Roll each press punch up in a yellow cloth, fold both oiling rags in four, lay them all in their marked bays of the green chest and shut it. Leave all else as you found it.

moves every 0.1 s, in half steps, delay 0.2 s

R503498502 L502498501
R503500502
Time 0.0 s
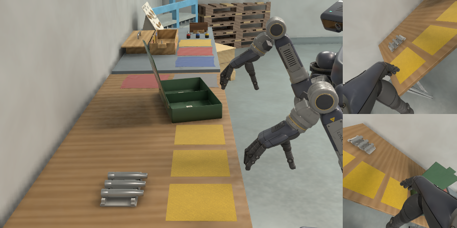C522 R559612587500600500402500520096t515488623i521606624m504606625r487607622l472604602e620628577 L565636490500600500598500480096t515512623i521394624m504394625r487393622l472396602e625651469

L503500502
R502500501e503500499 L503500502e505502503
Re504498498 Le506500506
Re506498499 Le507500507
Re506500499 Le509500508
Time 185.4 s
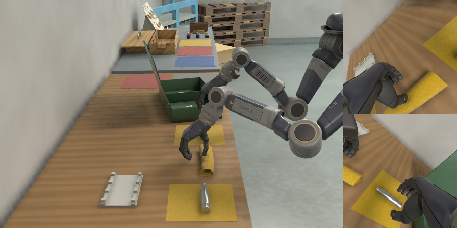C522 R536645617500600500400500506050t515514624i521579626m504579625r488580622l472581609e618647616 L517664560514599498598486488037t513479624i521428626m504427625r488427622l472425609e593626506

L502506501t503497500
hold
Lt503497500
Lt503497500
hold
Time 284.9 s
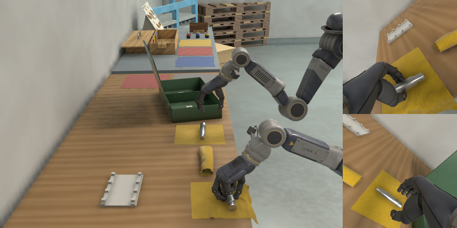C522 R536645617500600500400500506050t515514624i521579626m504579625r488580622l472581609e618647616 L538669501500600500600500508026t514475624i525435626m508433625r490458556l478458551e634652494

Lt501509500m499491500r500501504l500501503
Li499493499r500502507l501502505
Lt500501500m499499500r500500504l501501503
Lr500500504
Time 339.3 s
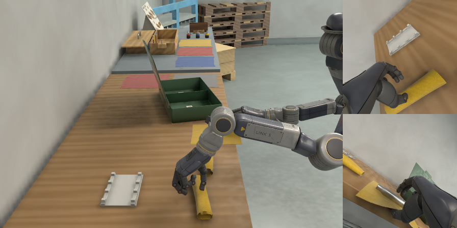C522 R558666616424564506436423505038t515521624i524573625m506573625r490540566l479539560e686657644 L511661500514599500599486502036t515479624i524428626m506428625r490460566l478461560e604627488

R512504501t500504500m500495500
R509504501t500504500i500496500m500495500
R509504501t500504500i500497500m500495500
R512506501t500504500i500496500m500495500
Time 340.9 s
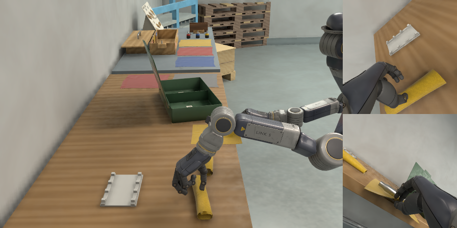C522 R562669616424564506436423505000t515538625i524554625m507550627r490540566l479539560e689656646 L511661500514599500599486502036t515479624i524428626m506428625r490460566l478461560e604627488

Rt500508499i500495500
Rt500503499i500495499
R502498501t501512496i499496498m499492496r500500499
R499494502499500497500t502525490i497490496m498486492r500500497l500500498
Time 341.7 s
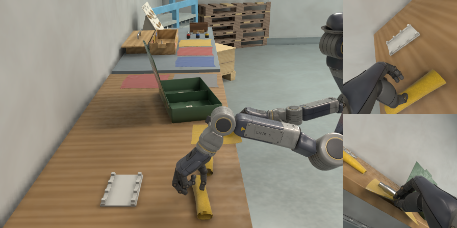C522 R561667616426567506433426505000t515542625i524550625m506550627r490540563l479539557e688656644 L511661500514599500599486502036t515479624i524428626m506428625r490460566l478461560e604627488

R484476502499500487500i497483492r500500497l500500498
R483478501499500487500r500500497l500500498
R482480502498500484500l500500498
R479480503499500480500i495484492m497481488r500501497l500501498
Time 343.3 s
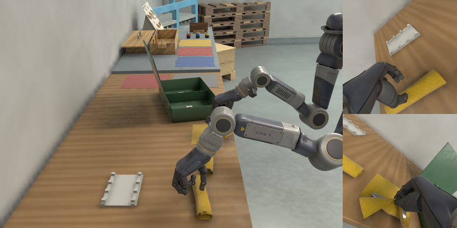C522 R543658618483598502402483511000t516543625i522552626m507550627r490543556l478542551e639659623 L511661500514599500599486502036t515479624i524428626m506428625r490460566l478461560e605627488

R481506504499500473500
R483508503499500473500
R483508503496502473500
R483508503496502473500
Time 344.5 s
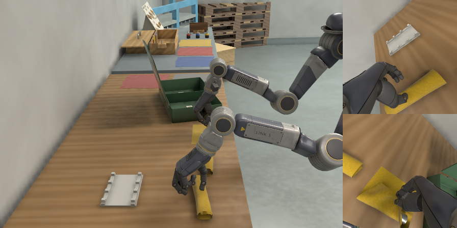C522 R534662618537593496408537510000t516544625i522552626m507549627r490543556l478542551e608639619 L511661500514599500599486502036t515479624i524428626m506428625r490460566l478461560e605628488

R501500503499500494500
Rt503534482
hold
hold
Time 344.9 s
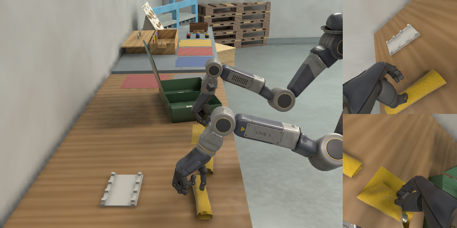C522 R533663619541591495409541510000t516544625i522553626m507549627r490543556l478542551e606638619 L511661500514599500599486502036t515479624i524428626m506428625r490460566l478461560e605628488

hold
hold
R502500501500496500500
R501500503500492500500
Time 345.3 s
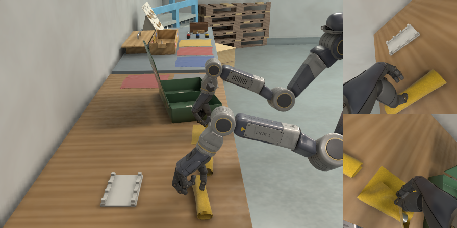C522 R533663618541591495409541510000t516544625i522553626m507549627r490543556l478542551e606638619 L511661500514599500599486502036t515479624i524428626m506428625r490460566l478461560e605628488

R499498502500486500500
R499498502500482500500
R499500502501478498500
R499500502501474498500
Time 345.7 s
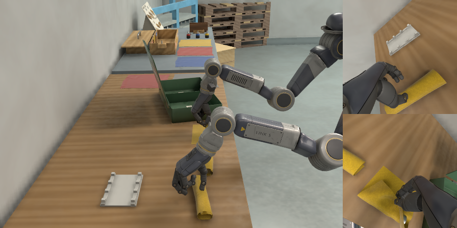C522 R533663619541591499409541501000t517544625i522554626m507549627r490543556l478542551e606637620 L511661500514599500599486502036t515479624i524428626m506428625r490460566l478461560e605628488

R499500502501472498500
R499498502498472499500
R501500503498476499500
R501500503501480498500
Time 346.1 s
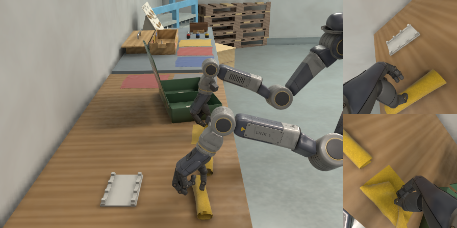C522 R532663619542590508411543483000t518544625i522554626m507548626r490543556l478542551e604635621 L511661500514599500599486502036t515479624i524428626m506428625r490460566l478461560e605628488

R501500503501482498500
R501500503500486500500i497479491
R501498503500490500500
R502498501498494499500
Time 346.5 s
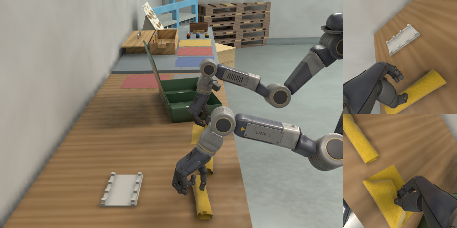C522 R532663619541590515415544471000t518544625i522554626m506548626r490543556l478542551e603634622 L511661500514599500599486502036t515479624i524428626m506428625r490460566l478461560e605628488

R502498501500496500500
Ri497479490
R503500502
hold
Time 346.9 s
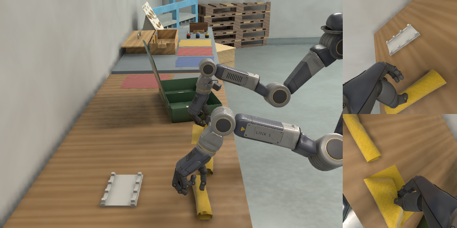C522 R531663619541590516416544468000t518544625i522554627m506548626r490543556l478542551e602634622 L511661500514599500599486502036t515479624i524428626m506428625r490460566l478461560e605628488

Rt500533482
Rm500497498
R502498501500502500500t501530483
R502498501500506500500
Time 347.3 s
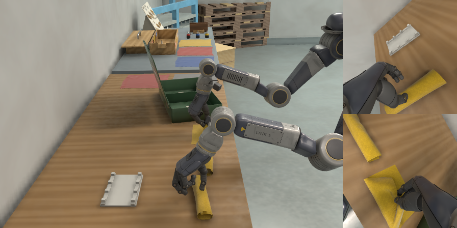C522 R532663619541590516416544468000t518547624i525556627m504534618r490543556l478542551e603634622 L511661500514599500599486502036t515479624i524428626m506428625r490460566l478461560e605628488

R502498501499512502500
R503496502499516502500
R504496501499522502500
R503496499501526503500
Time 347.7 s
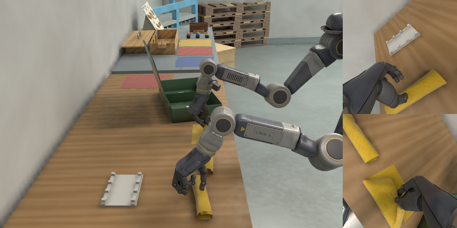C522 R532663619542590512413543475000t518548624i525556627m505534618r490543556l478542551e603635622 L511661500514599500599486502036t515479624i524428626m506428625r490460566l478461560e605628488

R502496501501526503500
R503496502499524502500
R504498501499520502500
R504498501501516503500
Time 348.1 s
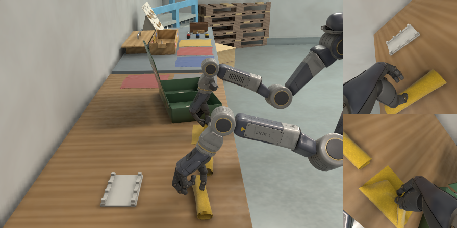C522 R532662619542591504410542492000t518548624i525556627m505534618r490543556l478542551e604636621 L511661500514599500599486502036t515479624i524428626m506428625r490460566l478461560e605628488

R502498501501512503500
R502498501499510502500
hold
R503498502500502500500
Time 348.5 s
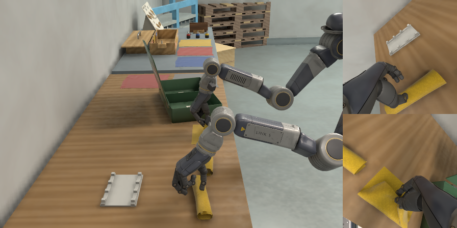C522 R532662619540591500409540501000t518548624i525556627m505534618r490543556l478542551e605636620 L511661500514599500599486502036t515479624i524428626m506428625r490460566l478461560e605628488

hold
hold
R501498503499502504500t501529484i494479491r499500500
R499496502501504510500t500514492i497490495m501510504r499499502l500499501
R499494502501504513500t497485501i498511500m502533509r500499503l501499503
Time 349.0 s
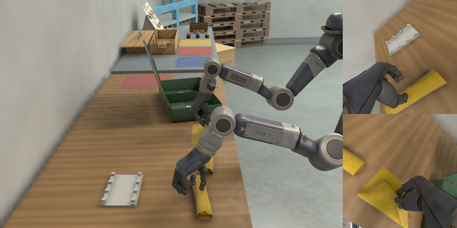C522 R532662619540592499408540502000t518548624i525556627m505534618r490543556l478542551e605637620 L511661500514599500599486502036t515479624i524428626m506428625r490460566l478461560e605628488

R501494503501504513500t497465502i497525499m502543508r500498508l501497506
R499496502499504512500t497462503i498526499m501546506r500499505l501498507
R499498502501504510500t497468500m500527500
R499496502501504510500t499487499m500510499r500500502l500500502
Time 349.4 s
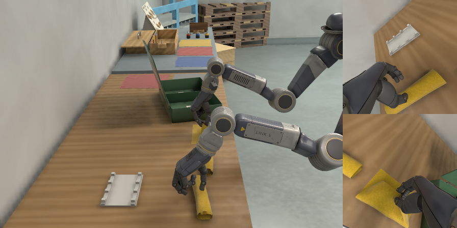C522 R531661619532595498405532506028t516528625i524572626m507569626r490541562l479539556e608640619 L511661500514599500599486502036t515479624i524428626m506428625r490460566l478461560e605628488

R502496501501504510500t500496499m500501500r500500502l500500501
R502496501500504507500r500500502
Rt500501500r500500502
Rm500499500
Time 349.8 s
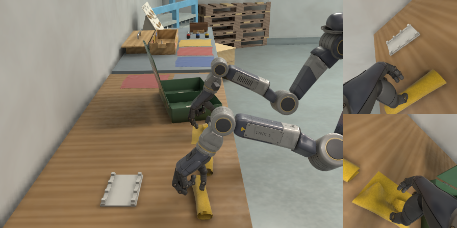C522 R530661619525597498403525509062t515509624i524585626m506585625r490541565l479539559e611642619 L511661500514599500599486502036t515479624i524428626m506428625r490460566l478461560e605628488

hold
Rt500505500i500496500m500496500
R503500502499500504500t500512500i500489500m500488500
R505500503502500508500i500488500
R506500502501498513500i500497499m500497499r500500499
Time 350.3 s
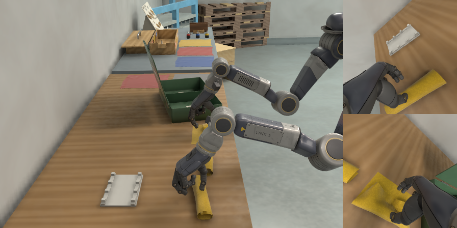C522 R530661619524597498403524509056t515512624i524582626m506582625r490540566l479539559e611642619 L511661500514599500599486502036t515479624i524428626m506428625r490460566l478461560e605627488

R507498500501498517500t500501500i500497500m500498500r500499500
R509500501502498523500t500504499i500496499m500497499r500500499
R511500502502498526500t501515496i499489498m500490498r500500498l500501498
R511502502501500524500t500503500i500499500m500499500r500500501l501500500
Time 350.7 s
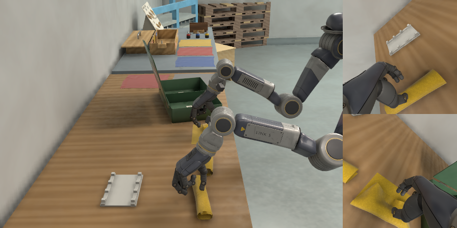C522 R530661619513599499401513508039t515521624i524574625m506574625r490540566l479539559e617648620 L511661500514599500599486502036t515479624i524428626m506428625r490460566l478461560e605627488

R508502503502500523500t500495501i500503501m500502501r500500501l500500501
R508506503
R506510502
R503510502499500502500
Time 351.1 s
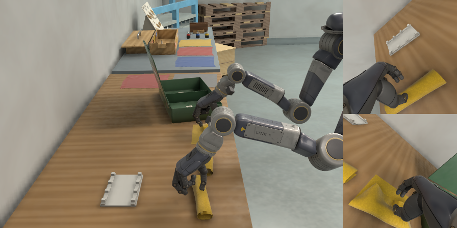C522 R531661619495600501400495508033t515524624i524571625m506571625r490540566l479539560e626653621 L511661500514599500599486502036t515479624i524428626m506428625r490460566l478461560e605627488

R502508501
R503508502
hold
Rt500499501
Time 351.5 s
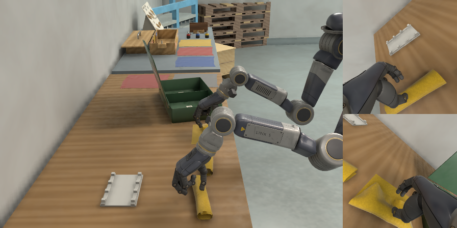C522 R532663619494600500400494508035t515522624i523572625m506572625r490540566l478539560e627654622 L511661500514599500599486502036t515479624i524428626m506428625r490460566l478461560e605627488

hold
hold
hold
R506508502
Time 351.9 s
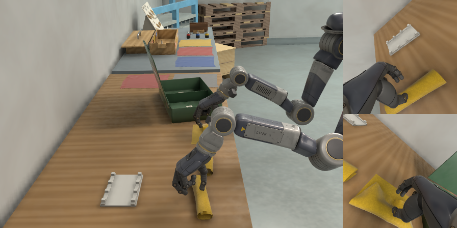C522 R532663619494600500400494508035t515522624i523572625m506572625r490540566l478539560e627654622 L511661500514599500599486502036t515479624i524428626m506428625r490460566l478461560e604627488

hold
R511508502t500497500
R513508502
R517506499t500496501
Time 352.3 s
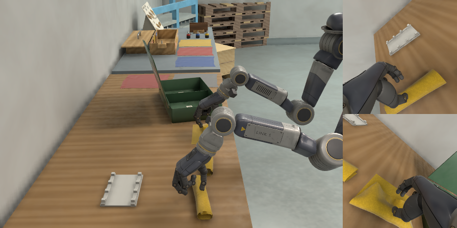C522 R532663619494600500400494508034t515523624i523572625m506572625r490540566l478539560e627654622 L511661500514599500599486502036t515479624i524428626m506428625r490460566l478461560e604627488

R519506501t500495501
R521506502t500495501
R521506502t500496501
R519500501t501500500
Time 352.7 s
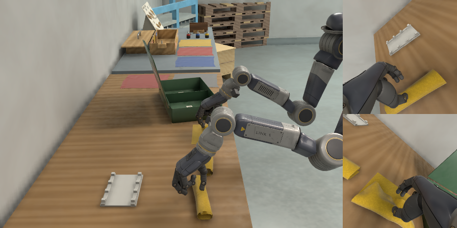C522 R535663619494600500400494508036t515521625i523572625m506572625r490540566l478539560e630655622 L511661500514599500599486502036t515479624i524428626m506428625r490460566l478461560e604627488

R519500501t500502499
R517500499
R514500500
R512500501
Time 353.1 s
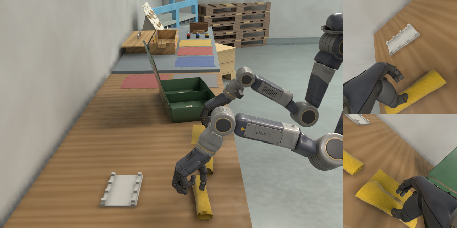C522 R539664619494600500400494508037t515520624i523572625m506572625r490540566l478539560e633657623 L511661500514599500599486502036t515479624i524428626m506428625r490460566l478461560e605627488

R509500501
R507500500
hold
R504500501
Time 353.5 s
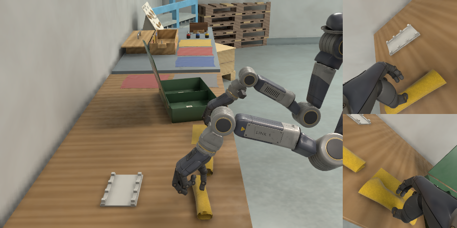C522 R541664618494600500400494508036t515521624i523572625m506572625r490540566l478539560e634657623 L511661500514599500599486502036t515479624i524428626m506428625r490460566l478461560e605627488

hold
hold
hold
R503500502501502498500t500491500i500510500m500510500
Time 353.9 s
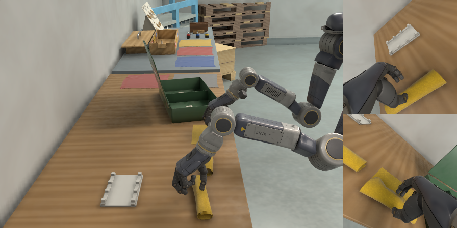C522 R541664618494600500400494508036t515521624i523572625m506572625r490540566l478539560e635657623 L511661500514599500599486502036t515479624i524428626m506428625r490460566l478461560e605627488

R503502502501506496500t500489500i500511500m500512500
R504504501499510494500i500509500
R504508501499510494500
R503510502
R503510502
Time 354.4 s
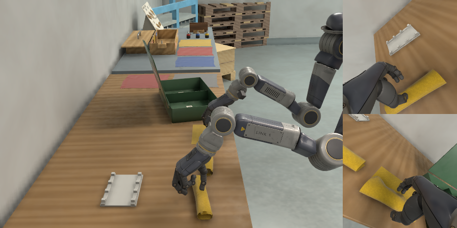C522 R542665618498600500401498513057t515511624i524583625m506583625r490540566l478539560e634657622 L511661500514599500599486502036t515479624i524428626m506428625r490460566l478461560e605627488

R503510502
R503510502498500499500
R503508502
R503506502
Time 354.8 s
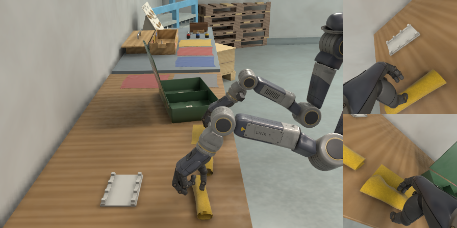C522 R542667618499600500401499514059t515510624i524583625m507584625r490540566l478539560e635657622 L511661500514599500599486502036t515479624i524428626m506428625r490460566l478461560e605627488

R503504502501500498500
hold
R502500501
hold
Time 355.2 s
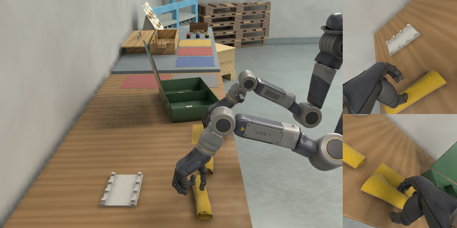C522 R542669618500600500401500514059t515510624i524583625m507584625r490540566l478539560e635657623 L511661500514599500599486502036t515479624i524428626m506428625r490460566l478461560e605627488

hold
Rt500506500i500496500m500496500
Ri500495500
Rt500506500i500495500m500495500
Rt500504500i500495500m500495500
Rt500504500i500495500
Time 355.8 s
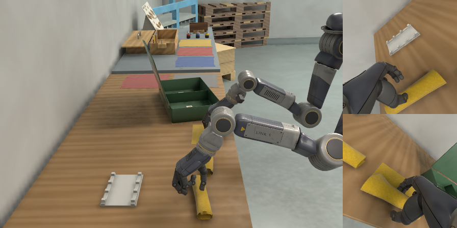C522 R542669618500600500401500514050t515515624i524579625m506580625r490540566l478539560e635657623 L511661500514599500599486502036t515479624i524428626m506428625r490460566l478461560e605627488

Ri500495500m500495500
Rt500503500i500495500m500496500
Rt500503500i500495500m500495500
Rt500503500i500494500m500495500
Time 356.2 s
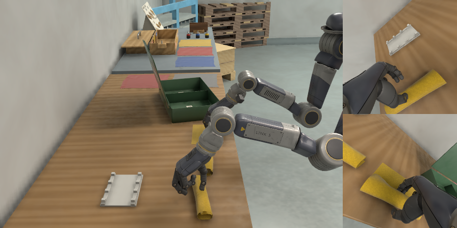C522 R542669618500600500401500514041t515519624i524574626m506575625r490540566l478539560e635657623 L511661500514599500599486502036t515479624i524428626m506428625r490460566l478461560e605627488

Rt500503500i500494499m500495500
Rt500503500i500493499m500495500
Rt500503500i500494500m500495500
Rt500503500m500495500
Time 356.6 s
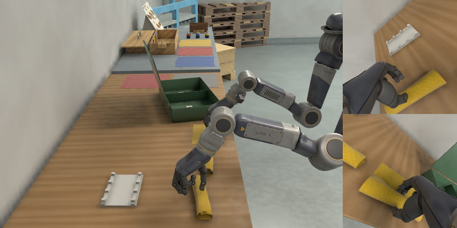C522 R542669618500600500401500514032t515522624i524569625m506570625r490540566l478539560e635657623 L511661500514599500599486502036t515479624i524428626m506428625r490460566l478461560e605627488

Rt500504500i500495500m500495500
Ri500493500m500495500
Rt500505500i500493499m500494499
Rt500503500i499492499m500493499
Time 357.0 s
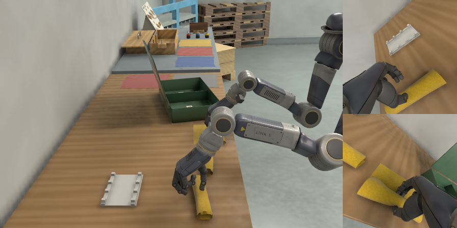C522 R542669618500600500401500514026t515524624i524565626m507565626r490540566l478539560e635657623 L511661500514599500599486502036t515479624i524428626m506428625r490460566l478461560e605627488

Rt500502500i499496499m500493499
Rt500503499m499493499
Rm499495499
Rt501518496i499491497m499492496r500500499l501500499
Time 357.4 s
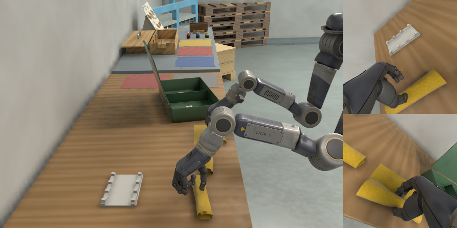C522 R542669618500600500401500514026t515521625i524561626m507562627r490540566l478539560e635657623 L511661500514599500599486502036t515479624i524428626m506428625r490460566l478461560e605627488

Rt503531491i497485495m499487493r500500497l501500497
Rt504540485i496480492m499482490
Rr500500497l501500497
Rr500500497l501501497
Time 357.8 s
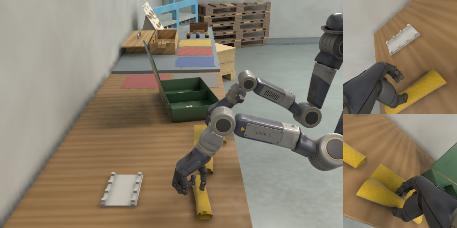C522 R542669618500600500401500514024t515522625i523560626m506561626r490540564l479539557e635657623 L511661500514599500599486502036t515479624i524428626m506428625r490460566l478461560e605627488

hold
Rr500500497l500500498
Rt504539485i497480492m499482491l500500498
Rr500501497l500500498
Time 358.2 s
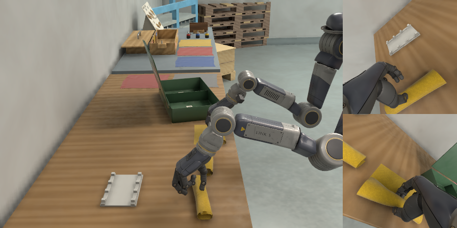C522 R542669618500600500401500514023t514523625i523560626m506561626r490540560l479540554e635657623 L511661500514599500599486502036t515479624i524428626m506428625r490460566l478461560e605627488

Ri498480492l500501498
Rr500501498
Rr500501499l500501499
Rl500501499
Rt504535487i496483493m499484492l500501500
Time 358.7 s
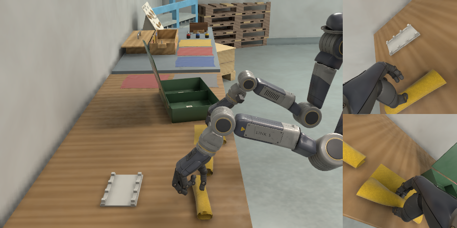C522 R542669618500600500401500514022t514523625i525560626m506561626r490541557l479541552e635657623 L511661500514599500599486502036t515479624i524428626m506428625r490460566l478461560e605627488

R502498501498500499500t503521494i498495497m500495496r500500503l501499503
R502498501499498497500t502504499i499507499m500507499r500499508l501498507
R502496501499498497500t501498500i500511500m500511500l500499504
R502494501499498497500t501496500i500511500m500510500l500499502
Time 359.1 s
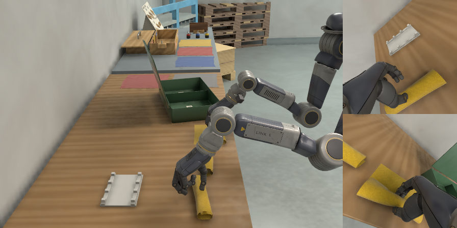C522 R543669618501600500401501514024t514525624i524563625m506564625r490541560l479540555e635657623 L511661500514599500599486502036t515479624i524428626m506428625r490460566l478461560e605627488

Rt500495500i500507500m500506500r500500502l500500502
Rt500498500i500502500m500501500
Rl500500502
Ri500499500
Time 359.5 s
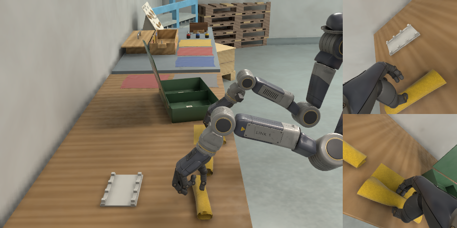C522 R543669618503600500401503513038t515521624i524573625m506573625r490540565l479540558e634657622 L511661500514599500599486502036t515479624i524428626m506428625r490460566l478461560e605627488

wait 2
R502498501499498494500
R500496500498496492500
R497496501499494490500
R497496501499492487500
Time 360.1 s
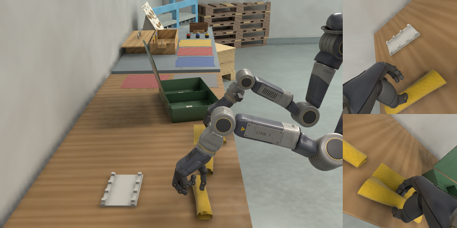C522 R543668618506600499401506511037t515521624i524573625m506573625r490540566l479539559e632656622 L511661500514599500599486502036t515479624i524428626m506428625r490460566l478461560e605627488

R493494503498494492500
R488490504
R488490504
R486492503t500501500
